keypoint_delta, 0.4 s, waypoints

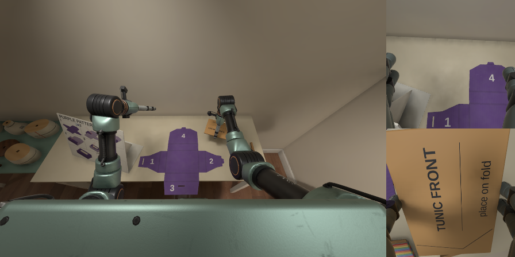R 161 700 456, 0 100 0, 34 0 94, 115, tips 0 -68 146, 12 64 147, -12 64 147. L -269 475 423, 0 77 64, 100 0 0, 126, tips 0 75 145, 12 -74 147, -12 -74 147. Base. Head 0 57. Camera 817, 0 84 54, 100 0 0

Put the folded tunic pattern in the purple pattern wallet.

R501502502504499514494499486t500515503i500488502m500489502 L501501503 B479505522
